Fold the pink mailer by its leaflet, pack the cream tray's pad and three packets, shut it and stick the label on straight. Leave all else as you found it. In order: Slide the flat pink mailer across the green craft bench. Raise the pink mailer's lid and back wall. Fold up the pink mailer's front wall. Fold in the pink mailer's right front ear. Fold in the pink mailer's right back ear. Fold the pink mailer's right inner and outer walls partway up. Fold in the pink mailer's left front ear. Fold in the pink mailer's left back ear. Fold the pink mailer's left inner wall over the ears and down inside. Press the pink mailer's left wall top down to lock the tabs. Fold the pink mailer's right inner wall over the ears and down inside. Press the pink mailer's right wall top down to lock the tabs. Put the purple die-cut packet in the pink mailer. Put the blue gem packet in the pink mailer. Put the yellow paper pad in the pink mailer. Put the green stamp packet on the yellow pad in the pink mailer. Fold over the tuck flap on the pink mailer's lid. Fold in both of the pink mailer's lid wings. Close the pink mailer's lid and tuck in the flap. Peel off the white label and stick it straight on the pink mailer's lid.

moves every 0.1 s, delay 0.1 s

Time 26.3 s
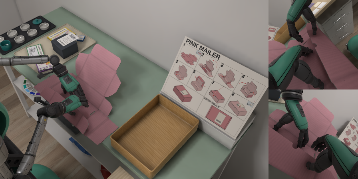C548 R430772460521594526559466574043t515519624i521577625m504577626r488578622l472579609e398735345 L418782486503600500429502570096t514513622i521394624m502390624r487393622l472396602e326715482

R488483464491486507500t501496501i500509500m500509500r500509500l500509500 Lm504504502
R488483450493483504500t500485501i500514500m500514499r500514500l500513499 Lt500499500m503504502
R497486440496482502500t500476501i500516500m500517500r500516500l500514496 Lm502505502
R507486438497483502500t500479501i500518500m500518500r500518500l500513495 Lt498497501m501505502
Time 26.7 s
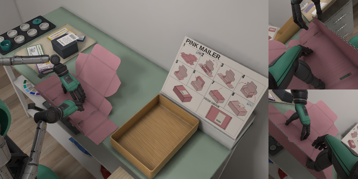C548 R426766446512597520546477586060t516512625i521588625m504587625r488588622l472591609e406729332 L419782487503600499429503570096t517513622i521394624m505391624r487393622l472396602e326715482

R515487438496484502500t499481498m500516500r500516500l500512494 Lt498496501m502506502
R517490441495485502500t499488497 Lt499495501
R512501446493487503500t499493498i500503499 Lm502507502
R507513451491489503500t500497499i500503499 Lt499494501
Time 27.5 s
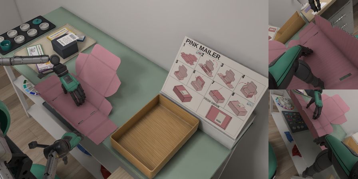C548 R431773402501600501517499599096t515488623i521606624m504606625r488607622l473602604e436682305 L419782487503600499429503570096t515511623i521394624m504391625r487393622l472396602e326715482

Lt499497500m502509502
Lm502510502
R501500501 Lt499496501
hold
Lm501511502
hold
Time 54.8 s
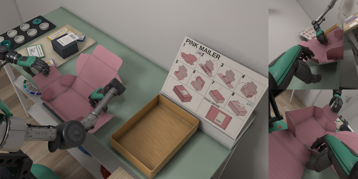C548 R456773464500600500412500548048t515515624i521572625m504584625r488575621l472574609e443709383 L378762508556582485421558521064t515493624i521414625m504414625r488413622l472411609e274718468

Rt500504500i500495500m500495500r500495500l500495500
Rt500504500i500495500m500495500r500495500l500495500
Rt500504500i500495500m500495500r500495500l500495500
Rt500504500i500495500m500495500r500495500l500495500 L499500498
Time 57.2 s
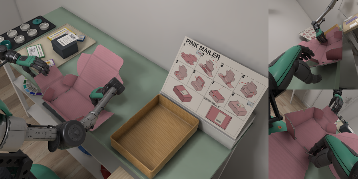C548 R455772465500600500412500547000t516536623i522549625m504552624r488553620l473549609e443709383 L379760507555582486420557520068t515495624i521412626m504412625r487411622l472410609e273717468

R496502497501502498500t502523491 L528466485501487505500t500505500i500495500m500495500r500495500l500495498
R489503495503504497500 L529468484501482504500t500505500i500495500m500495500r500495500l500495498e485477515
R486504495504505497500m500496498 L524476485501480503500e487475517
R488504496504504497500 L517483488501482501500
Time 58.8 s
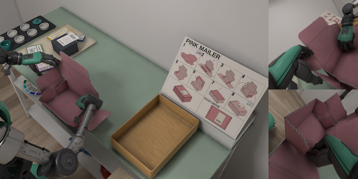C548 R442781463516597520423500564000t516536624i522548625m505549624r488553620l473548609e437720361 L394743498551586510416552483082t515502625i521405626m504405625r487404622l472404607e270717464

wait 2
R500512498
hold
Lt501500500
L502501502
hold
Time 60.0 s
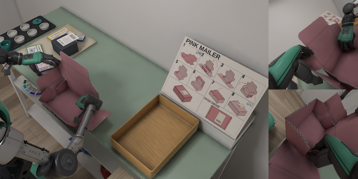C548 R441781463516597519423500564000t515536623i519548625m504549622r488553620l473548609e437720361 L394744499551586510416552483081t515502624i521405626m504405625r487404622l472404607e270717465

L502500502e493478524
Le494475527
Le496476524
Lt501500500e497478521
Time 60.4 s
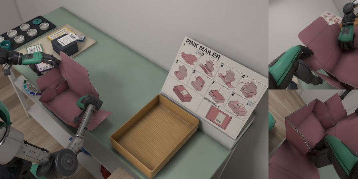C548 R441781463516597519423500564000t515536623i519548625m504549622r488553620l473548609e437720361 L394743499551586510416552483082t515502624i521405626m504405625r487404622l472404607e268710473

Le499479518
Le500481516
L501500500500497500500e500490508
L502499494500487500500t501499500e500521481
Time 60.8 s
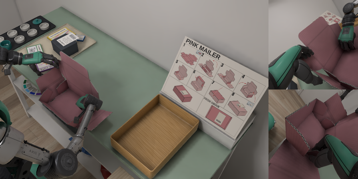C548 R441781463516597519423500564000t515536623i519548625m504549622r488553620l473548609e437720361 L394744499551586510416552483082t515502624i521405626m504405625r487404622l472404607e267701481

L503497489500476500500e505552450
L504496490500469500500e516565433
L505496495500467501500e529560430
L504497499500467501500
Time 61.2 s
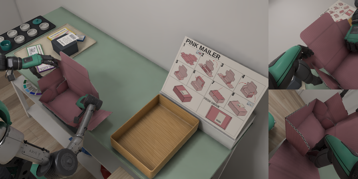C548 R441781463516597520423500564000t515536623i519548625m504549622r488553620l473548609e437720361 L395742495545585526426552457081t514501624i521405626m504405625r487404622l472404607e273722459

L501498502500468501500
L498500502500468501500
L498500502500471501500
L499500500500481501500
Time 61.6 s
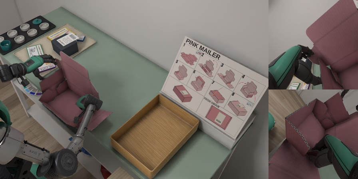C548 R441781463516597519423500564000t515536623i519548625m504549622r488553620l473548609e437720361 L394741496530586542452552430082t514502624i521405626m504405625r487404622l472404607e289734436

L501501501t502500501
hold
hold
Lt502499500
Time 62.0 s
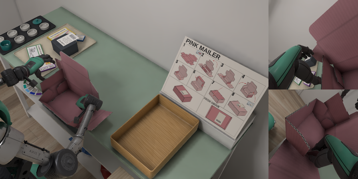C548 R441781463516597519423500564000t515536623i519548625m504549622r488553620l473548609e437720361 L394741497525586546459552425082t515502625i521405626m504405625r487404622l472404607e292735433

hold
L502502501
hold
L501502501
Lt502500499
hold
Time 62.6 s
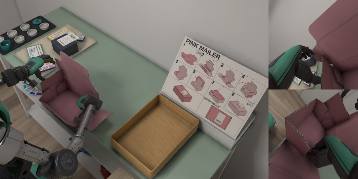C548 R441781463516597520423500564000t515536623i519548625m504549622r488553620l473548609e437720361 L394742496524586545459552425080t515501625i521405626m504405625r487404622l472404607e292735433

Lt501501499
L501513500499498499500t501502500
L499531498498496499500e494498495
L496543494498497499500e488497498
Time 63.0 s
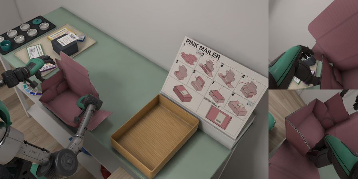C548 R441781463516597519423500564000t515536623i519548625m504549622r488553620l473548609e437720361 L393747496524586545462551423081t515501624i521405626m504405625r487404622l472404607e291734432

L494541492499500499500e483496499
L489532485500507498500
L482520477501515497500t502502500
L478511471502516497500
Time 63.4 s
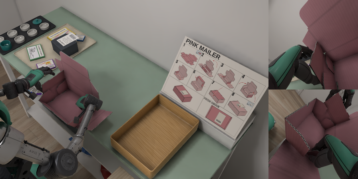C548 R441781463516597519423500564000t515536623i519548625m504549622r488553620l473548609e437720361 L390759491528586543458552425080t514500624i521405626m504405625r487404622l472404607e285733432

L480507470503512498500t502503500
L491505474503498499500t499500500
L504505481501483499500e523508464
L510503488500480500500e532513472
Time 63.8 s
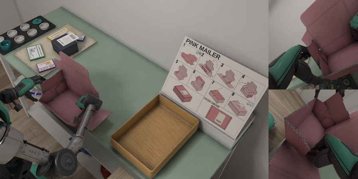C548 R441781463516597519423500564000t515536623i519548625m504549622r488553620l473548609e437720361 L384762479532583545458555428083t515503624i521404625m504405625r487404622l472404607e274727423

L508500495500488500500e520508489
L503500500t500499500
hold
hold
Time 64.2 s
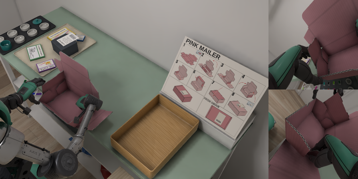C548 R441781463516597519423500564000t515536623i519548625m504549622r488553620l473548609e437720361 L385762477528583549466556424082t515502624i521404625m504405625r487404622l472404607e279729420

hold
hold
L502500501
hold
Li501501500
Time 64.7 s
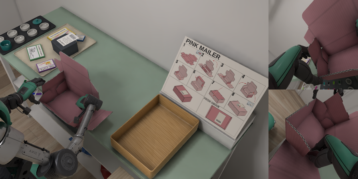C548 R441781463516597520423500564000t515536623i519548625m504549622r488553620l473548609e437720361 L385762477527583549466556424082t515502624i521405625m504405625r487404622l472404607e279729420

L501500501t500499501
Lt500498501
L502500502
L506499506502502500500
L510499509503504499500
L512499511503505498500
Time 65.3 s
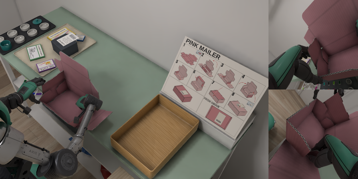C548 R441781463516597520423500564000t515536623i519548625m504549622r488553620l473548609e437720361 L386762478528583549465556425081t515502625i521405625m504405625r487404622l472404607e280730421

L512499511503505498500
L512499511504505498500t501499499i501499499
L512499510503504498500
L509500506502503499500
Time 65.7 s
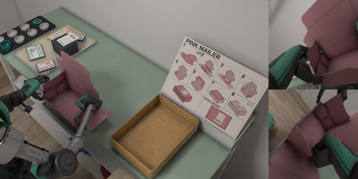C548 R441781463516597520423500564000t515536623i519548625m504549622r488553620l473548609e437720361 L390761482533579551462561430081t514502625i520406625m504405625r487404622l472404607e280731425

L505500502t502498500i502498500
hold
hold
Rt503523491m500499500 L506501502498511501500t503498501i502499501
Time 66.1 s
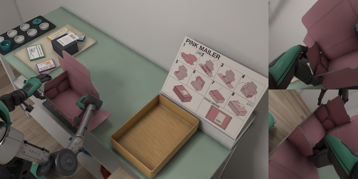C548 R441781463516597520423500564000t515536623i519549625m504549622r488553620l473548609e437720361 L392761484535578552461562432082t514502624i520405625m504405625r487404622l472404607e281731427

Rt503520492i500486494r500501501 L509502503497520502500
Rt502518493i500487494m500500501 L509502503495523504500t503497501e481490545
Rt502517494i500488495m500501500 L509502502492521505500i503501500
Rt501517494i496490496 L509503502489518507500
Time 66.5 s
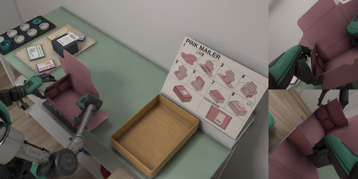C548 R442781464516597520423500564000t516535623i523548625m504548623r488554621l473548609e437720361 L394761484542581541446559440083t515503624i520404626m504405625r487404622l472404607e276729437

Ri494493497r500499500 L509504502488515508500t502496501
Rt501517494i497492496 L507505502487511509500
Rt502516495i499491496 L506506503486508508500t501496501
R500509498 L504506503487506505500
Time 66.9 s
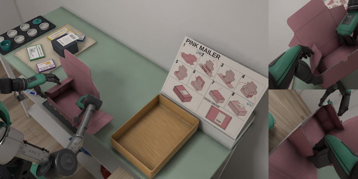C548 R441781464516597520423500564000t515534623i521548625m504550623r488553621l473548609e437720361 L396763484540590517428542445082t516502625i523404625m504405625r487404622l472404607e275722460

R500505497 L502505503489504502500i500501500
R500501498 L501507502490503500500i499501500
R500498499m500501501 L501509502490503499500
Rt502514496 L500511501490503498500t500497500i498501500
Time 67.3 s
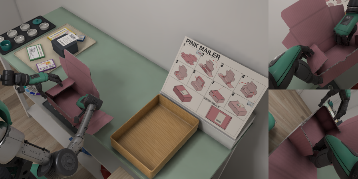C548 R442781463516597519423500564000t514535623i520549625m504550623r488553621l473548609e438720360 L397764484539592502424533444082t516501625i523404625m504405625r487404622l472404607e275720466

L499513500491503497500t499497500
R499499501 L499511500494503498500t499498500i499500500
hold
Lt499500500
